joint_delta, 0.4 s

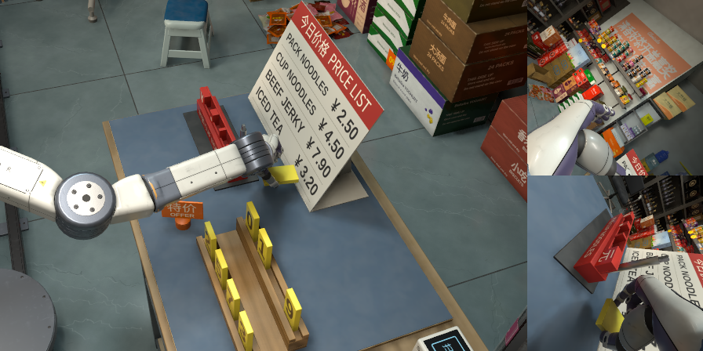R joints 58 47 -50 51 97 -55 -92, 712 -433 76, 43 -18 -89, 38 92 0, 26, tips 15 17 125, 15 73 125, 6 44 63, -9 40 57, -21 40 52. L joints 18 16 -28 142 -20 -63 123, 512 87 386, 71 -70 12, -70 -71 -5, 96, tips 15 12 123, 21 -106 124, 4 -106 125, -13 -107 122, -28 -104 102. Torso joints 737. Camera 113 -1129 1069, 43 52 -74, 80 -59 5

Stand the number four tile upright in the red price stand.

R588530484572485388658485t500514498i502487497m500501499r499502499l500501499 L499500500499500501501500
